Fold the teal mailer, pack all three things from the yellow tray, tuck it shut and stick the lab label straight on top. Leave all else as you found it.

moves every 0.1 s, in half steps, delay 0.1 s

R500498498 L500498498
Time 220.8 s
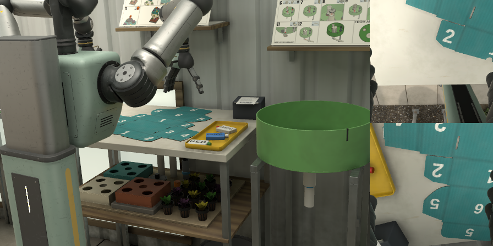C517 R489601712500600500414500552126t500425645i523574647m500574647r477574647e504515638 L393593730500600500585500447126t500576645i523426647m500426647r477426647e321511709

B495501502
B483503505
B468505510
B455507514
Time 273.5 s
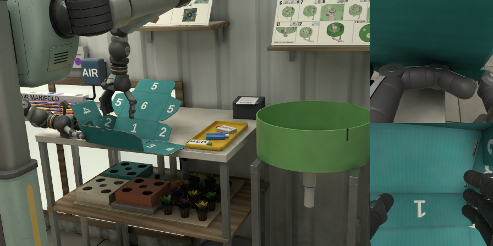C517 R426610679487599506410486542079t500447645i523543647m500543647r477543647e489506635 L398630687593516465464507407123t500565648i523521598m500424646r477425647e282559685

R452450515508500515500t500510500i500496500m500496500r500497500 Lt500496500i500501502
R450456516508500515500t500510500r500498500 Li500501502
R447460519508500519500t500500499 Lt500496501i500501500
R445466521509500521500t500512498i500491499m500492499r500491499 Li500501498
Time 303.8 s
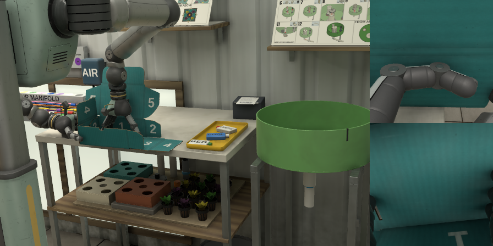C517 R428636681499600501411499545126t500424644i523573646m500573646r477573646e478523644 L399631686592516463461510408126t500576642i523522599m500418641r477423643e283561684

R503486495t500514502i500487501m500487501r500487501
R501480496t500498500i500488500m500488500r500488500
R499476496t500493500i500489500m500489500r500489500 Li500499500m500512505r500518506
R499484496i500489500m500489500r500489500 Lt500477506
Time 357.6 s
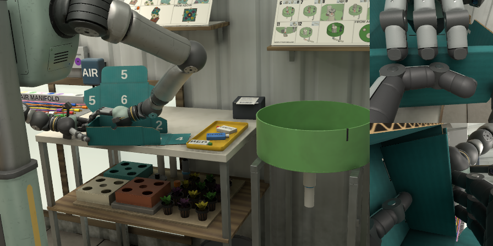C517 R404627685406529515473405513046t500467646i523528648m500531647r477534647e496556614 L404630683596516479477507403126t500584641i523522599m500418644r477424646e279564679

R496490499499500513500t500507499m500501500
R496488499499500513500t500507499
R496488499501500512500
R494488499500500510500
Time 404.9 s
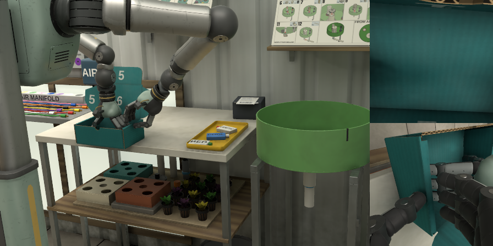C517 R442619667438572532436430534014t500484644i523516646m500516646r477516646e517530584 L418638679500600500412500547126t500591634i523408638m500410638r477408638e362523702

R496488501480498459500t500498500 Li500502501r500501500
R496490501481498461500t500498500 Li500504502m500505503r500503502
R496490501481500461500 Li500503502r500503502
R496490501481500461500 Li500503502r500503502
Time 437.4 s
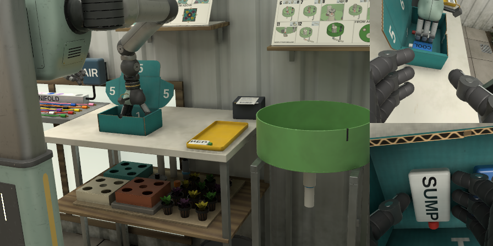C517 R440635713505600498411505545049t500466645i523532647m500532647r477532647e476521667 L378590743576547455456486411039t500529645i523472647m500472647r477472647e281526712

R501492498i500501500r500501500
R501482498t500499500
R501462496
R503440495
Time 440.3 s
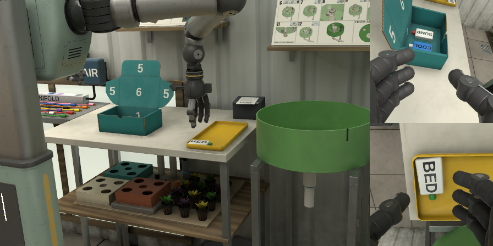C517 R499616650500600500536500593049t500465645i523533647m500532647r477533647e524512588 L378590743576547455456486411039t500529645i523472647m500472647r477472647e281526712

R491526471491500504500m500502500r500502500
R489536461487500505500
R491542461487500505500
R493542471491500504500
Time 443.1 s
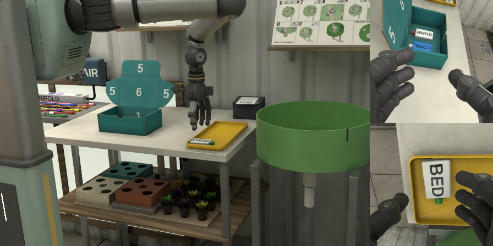C517 R499618652499600498536502593054t500464645i523535646m500535646r477535647e524515592 L378590742576547455456486411039t500529645i523472647m500472647r477472647e281526712

R498488511
hold
R500500498
hold
hold
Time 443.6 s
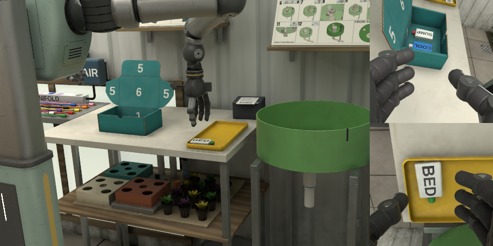C517 R499616654500600500536500593054t500464645i523535646m500535646r477535647e524514592 L378590743576547455456486411039t500529645i523472647m500472647r477472647e281526712

hold
R501508496
R503520495
R506540492
R508552490
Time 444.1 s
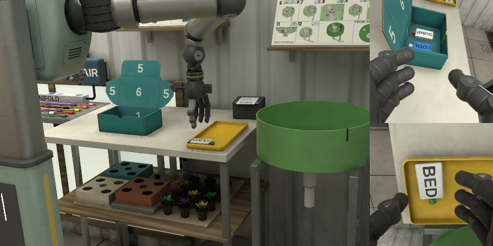C517 R500619654500600500536500593054t500464645i523535646m500535646r477535647e524516592 L378590743576547455456486411039t500529645i523472647m500472647r477472647e281526712

R508554490
R505544495
R503536495
R503530495
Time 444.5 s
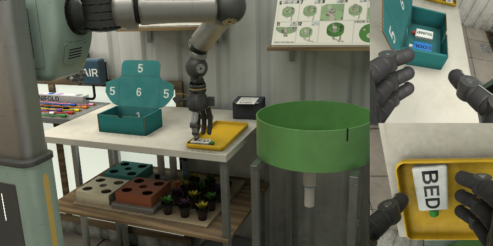C517 R501629652500600500536500593054t500464645i523535646m500535646r477535647e524519593 L378590743576547455456486411039t500529645i523472647m500472647r477472647e281526712

R501522498
R500514498
R500506498
hold
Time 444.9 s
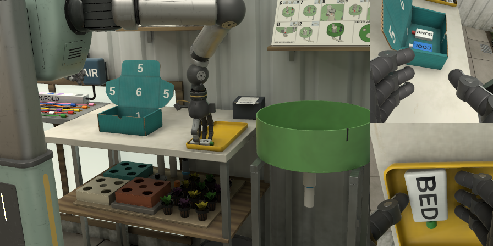C517 R502635652500600500536500593053t500464645i523535646m500535646r477535647e524522595 L378590743576547455456486411039t500529645i523472647m500472647r477472647e281526712

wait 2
Rt500501500i500498500m500499500r500498500
Rt500505500i500495500m500495500r500495500
hold
Rt500505500i500495500m500495500r500495500
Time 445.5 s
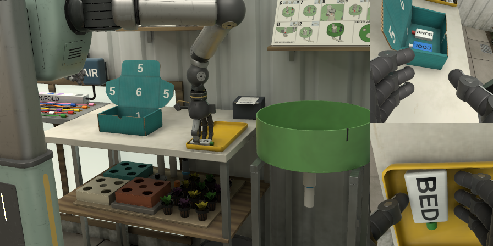C517 R502635652500600500536500593049t500466645i523532646m500533646r477533647e524522594 L378590743576547455456486411039t500529645i523472647m500472647r477472647e281526712

Rt500505500i500495500m500495500r500495500
Rt500505500m500495500r500495500
Ri500499500m500499500r500498500
Rt500509498i500497499m500497499r500497499
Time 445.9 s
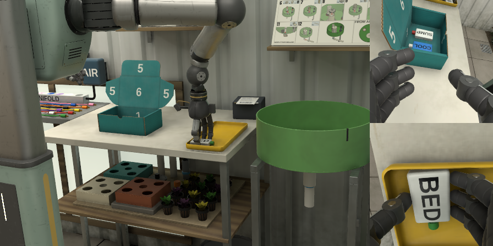C517 R502635652500600500536500593041t500470645i523529646m500529646r477529647e524522594 L378590743576547455456486411039t500529645i523472647m500472647r477472647e281526712

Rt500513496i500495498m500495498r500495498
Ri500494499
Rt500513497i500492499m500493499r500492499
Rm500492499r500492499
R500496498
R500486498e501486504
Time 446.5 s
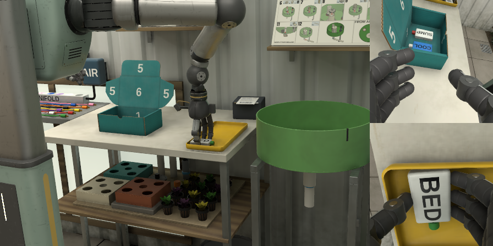C517 R502635652500600500536500593040t500470645i523528647m500528646r477528647e524522594 L378590743576547455456486411039t500529645i523472647m500472647r477472647e281526712

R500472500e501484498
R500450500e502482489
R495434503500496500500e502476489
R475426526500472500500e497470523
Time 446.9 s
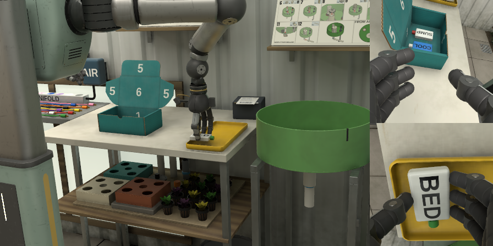C517 R502627652500600500536500593040t500470645i523528647m500528646r477528647e524519593 L378590743576547455456486411039t500529645i523472647m500472647r477472647e281527712

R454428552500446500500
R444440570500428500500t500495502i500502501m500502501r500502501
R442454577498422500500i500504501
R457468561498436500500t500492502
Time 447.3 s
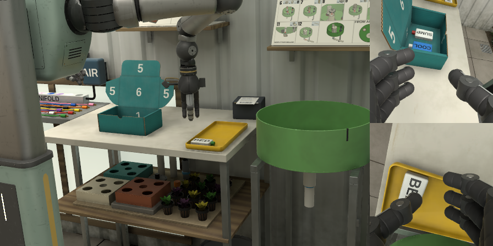C517 R492613664500600501494499600028t500478644i523523646m500523646r477523646e523512602 L378590742576547455456486411039t500529645i523472647m500472647r477472647e281526712

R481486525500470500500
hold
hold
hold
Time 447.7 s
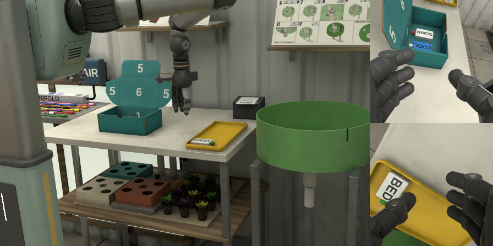C517 R488610670500600500473500596035t500473645i523525646m500525646r477525647e521510611 L378590743576547455456486411039t500529645i523472647m500472647r477472647e281526712

R500500500
hold
R500498498500496500500t500498500i500503500m500503500r500503500
R503500493500488500500t500494500i500506500m500506500r500506500
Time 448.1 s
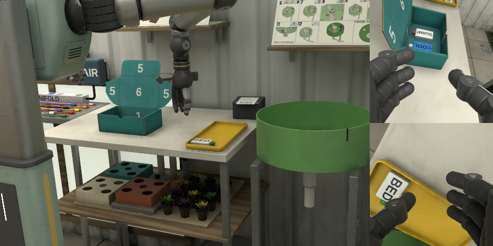C517 R488611670500600500473500596035t500472645i523526646m500526646r477526647e521510611 L378590743576547455456486411039t500529645i523472647m500472647r477472647e281526712

R507500488500474500500t500491500i500509500m500509500r500509500
R510502483500456500500
R514504480500442500500
R516504480500436502500
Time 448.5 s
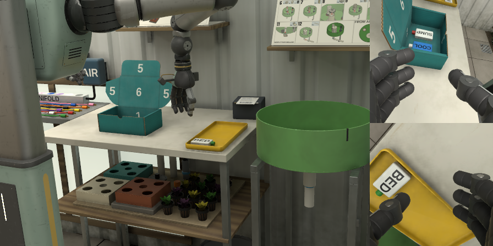C517 R490611668500600500450500586051t500465645i523534646m500534647r477534647e522510609 L378590743576547455456486411039t500529645i523472647m500472647r477472647e281526712

R516504480500434502500e504496481
R515504478500434500500e503492485
R515504478500434500500
R516504480500434500500
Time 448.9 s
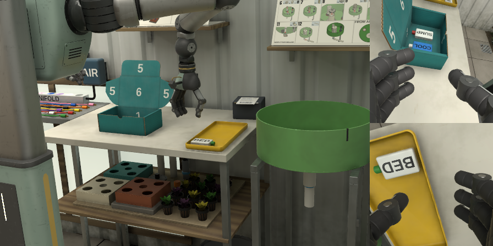C517 R493612664500600500415500552053t500464645i523535646m500535646r477535647e523509604 L378590743576547455456486411039t500529645i523472647m500472647r477472647e281526712

R517506477500434500500
R517504477500434500500
R517504476500434500500e502496481
R517504476500434500500
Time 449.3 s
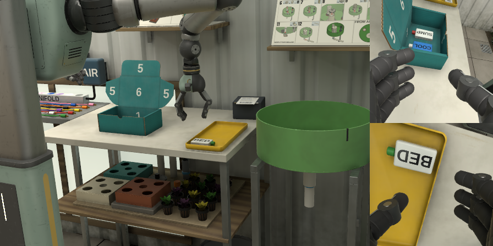C517 R498614659500600500400500498053t500463645i523535646m500535646r477535647e523509598 L378590743576547455456486411039t500529645i523472647m500472647r477472647e281526712

R515504478500434502500
R515506478500434502500
R515506478500434500500
R516504480500434500500
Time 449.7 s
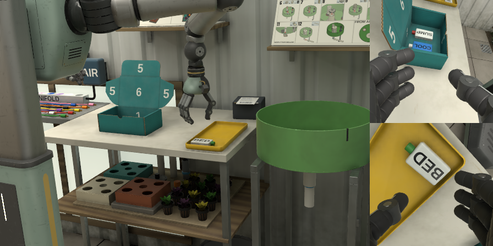C517 R501615655499600500410500457053t500463645i523535646m500535646r477535647e524510594 L378590742576547455456486411039t500529645i523472647m500472647r477472647e281526712

R516504480500434500500
R514504480500434500500
R512502483502440500500
R509502486502456500500
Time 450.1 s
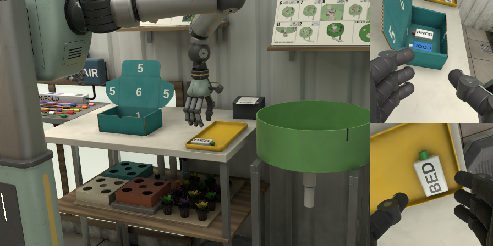C517 R504616651500600500441500419053t500463645i523535646m500535646r477535647e524511589 L378590743576547455456486411039t500529645i523472647m500472647r477472647e281526712

R504500491500472500500
hold
R500498498500496500500
hold
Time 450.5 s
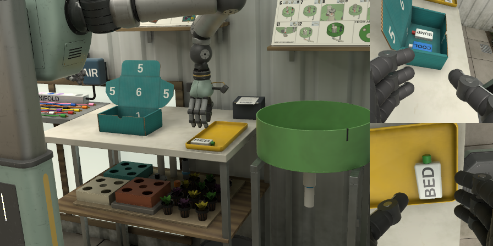C517 R505616649500600500457500410053t500463645i523535646m500535646r477535647e524511586 L378590742576547455456486411039t500529645i523472647m500472647r477472647e281526712

hold
R498508500
R497520505
R496538507e502524524
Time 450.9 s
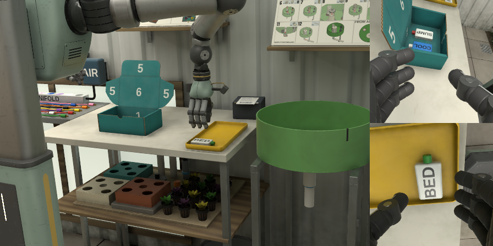C517 R505618650500600500457500410053t500463645i523535646m500535646r477535647e524512587 L378590742576547455456486411039t500529645i523472647m500472647r477472647e281526712

R493552512e501534531
R492554508
R495546503
R496536499
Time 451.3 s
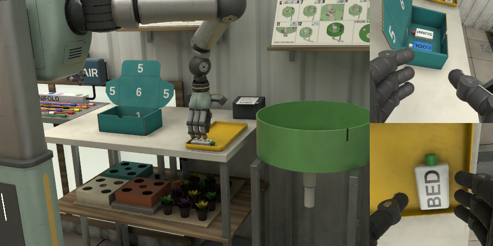C517 R504628652500600500457500410053t500463645i523535646m500535646r477535647e524517592 L378590743576547455456486411039t500529645i523472647m500472647r477472647e281527712

R496530499
R498520500
R500514498
R500506498
